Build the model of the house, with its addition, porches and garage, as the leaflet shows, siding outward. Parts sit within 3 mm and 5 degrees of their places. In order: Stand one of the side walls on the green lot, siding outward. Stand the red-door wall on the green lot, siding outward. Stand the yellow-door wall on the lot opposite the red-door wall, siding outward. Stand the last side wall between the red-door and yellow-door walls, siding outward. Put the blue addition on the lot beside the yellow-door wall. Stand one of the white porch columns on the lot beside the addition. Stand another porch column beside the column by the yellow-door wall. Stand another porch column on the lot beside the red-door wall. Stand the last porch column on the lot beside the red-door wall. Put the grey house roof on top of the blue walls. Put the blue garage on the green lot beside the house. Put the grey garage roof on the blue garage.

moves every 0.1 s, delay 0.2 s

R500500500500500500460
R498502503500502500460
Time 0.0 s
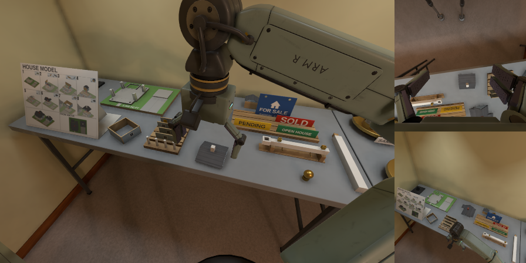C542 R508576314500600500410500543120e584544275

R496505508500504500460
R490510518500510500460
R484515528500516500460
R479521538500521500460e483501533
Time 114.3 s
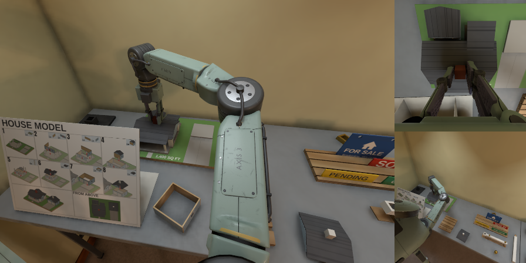C542 R459613389500600501598500482034e526558327

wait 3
R500493500
R501485499
R504477497500498500500
R511476493500496500540
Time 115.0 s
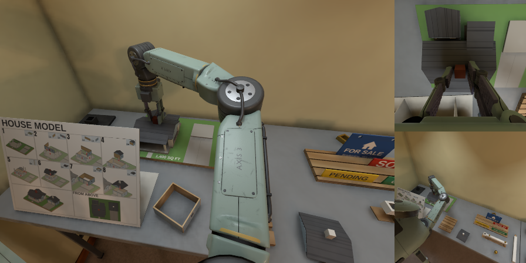C542 R460611389500600500598500482034e526558327

R525483484500490500540e528493491
R540493475500485500540
R550503468499481500540
R553508464499479500540
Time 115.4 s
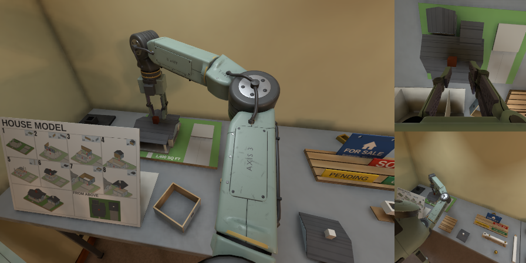C542 R467603384500600501600500492041e531553325

R550513460499478500540
R546515455499477499540
R537516449499476499540
R527516443499474500536
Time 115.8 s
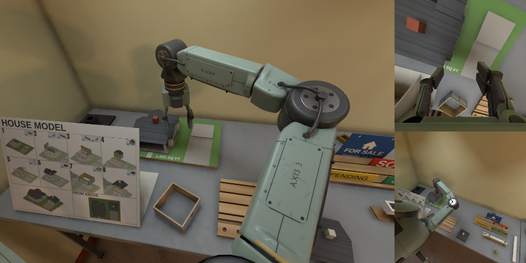C542 R488607368500600501598500522075e556554314

R513516440499475500500
R502517437499475500500
R492516438499477500500e515511487
R485515438498479500500e508511495
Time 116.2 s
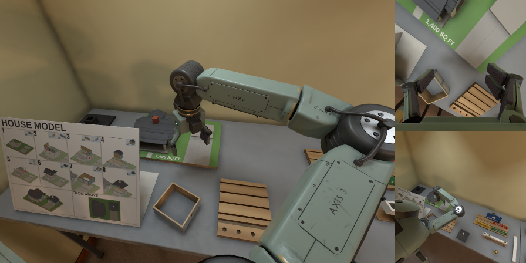C542 R497613345500600501584499555110e574557300

R482516443498481500500
R483518449499483500500
R486520458499486500500
R490520470499490500500
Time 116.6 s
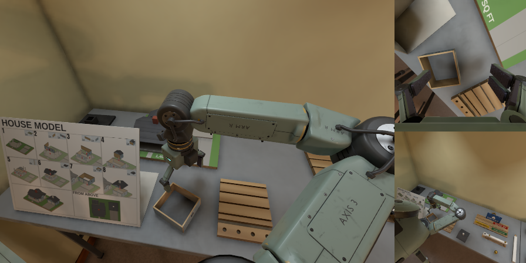C542 R491620320500600501564499577115e578561296

R494518483499494500500
R497514492499497500500
hold
hold
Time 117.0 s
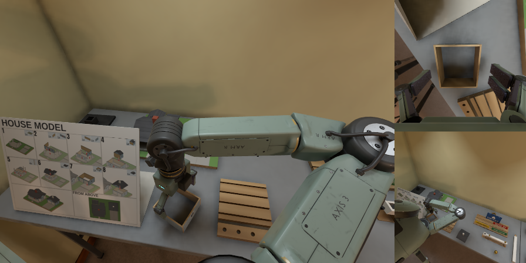C542 R488628309501600501553499584115e577563299

R500500500
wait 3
R500505499500500501500
R500511499
R500518499
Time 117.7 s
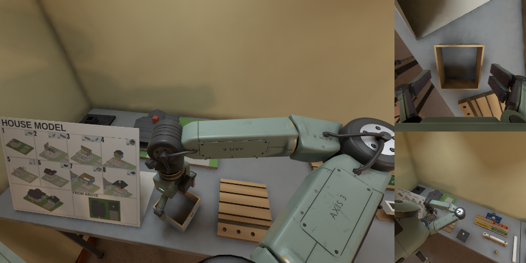C542 R487629309500600500553500585115e577565299

R499521499500500500460
R499518500500500500460
R500512500500500500460
R500505500500500500460
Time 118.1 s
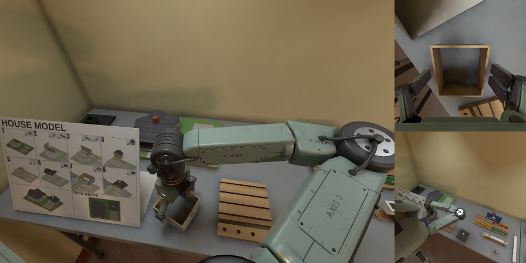C542 R487637308500600500553500585114e577568301

R500501500500500500460
R500500500500500500490
R500500500500500500490
R500500500500500500490
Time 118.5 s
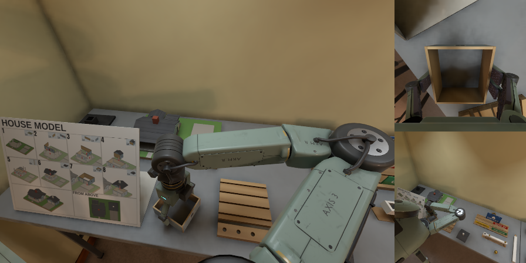C542 R487639308500600500553501585099e577569301

hold
hold
R500493501
R501485503500503500500
